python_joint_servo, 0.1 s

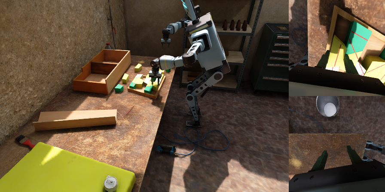R joints 114 56 -96 117 -96 82 139, 450 -262 131, 0 0 -100, -98 -21 0, 61. L joints 96 83 -85 103 83 -74 109, 421 502 79, 0 1 -100, 100 -4 0, 44. Torso joints 390. Base. Camera 103 2030 1007, 22 -80 -56, -97 -25 -3
right.servo_j([1.994, 0.985, -1.680, 2.036, -1.682, 1.438, 2.418])
right.gripper.move(0.061)
left.servo_j([1.671, 1.440, -1.480, 1.792, 1.447, -1.297, 1.897])
left.gripper.move(0.044)
torso.move(0.390)
base.move(0.000, 0.000, 0.000)

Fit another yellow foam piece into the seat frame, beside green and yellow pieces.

left.servo_j([1.657, 1.432, -1.485, 1.784, 1.440, -1.277, 1.899])
